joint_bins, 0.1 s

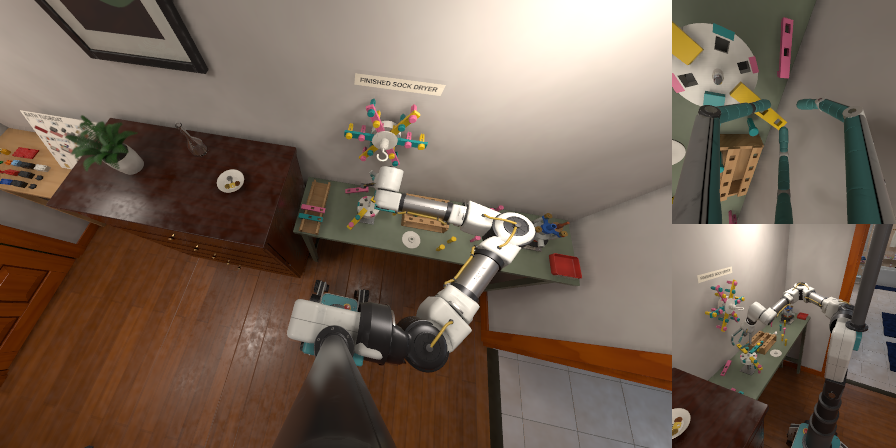R joints 97 38 -104 120 60 -74 97, 627 -75 956, 45 3 -89, 88 -17 44, 45, tips 0 -29 200, 25 14 200, -25 14 200. Torso joints 355. Base. Camera 62 3 1854, 35 8 -93, 21 -98 -1

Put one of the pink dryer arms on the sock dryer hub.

123 116 131 120 131 127 140 65 128 128 128 128 128 128 128 128 128 128 128 128 128
